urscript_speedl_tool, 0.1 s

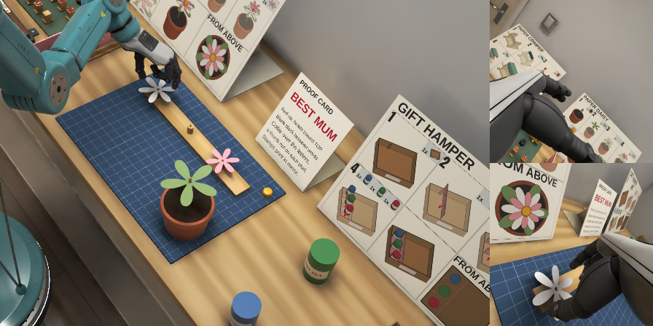R -46 1164 1098, 8 100 0, 93 -7 -36, 41, tips 15 8 124, 15 86 126, 6 43 75. L -391 906 1264, 99 6 -14, -14 -3 -99, 96, tips 15 12 123, 21 -106 124, 4 -106 125. Base. Camera 1236, 10 79 60, 99 -12 0

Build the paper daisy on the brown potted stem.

speedl(in_tool([0.002, -0.005, 0.024, 0.15, -0.12, -0.01]), a=5) # right
rq_move(145) # right
set_thumb([0.000, 0.000, 0.000]) # right
set_index([0.000, 0.000, 0.000]) # right
set_middle([0.000, 0.000, 0.000]) # right
speedl(in_tool([0.000, 0.000, 0.000, 0.00, 0.00, 0.00]), a=5) # left
rq_move(0) # left
set_thumb([0.000, 0.000, 0.000]) # left
set_index([0.000, 0.000, 0.000]) # left
set_middle([0.000, 0.000, 0.000]) # left
set_base([0.000, 0.000, 0.00])
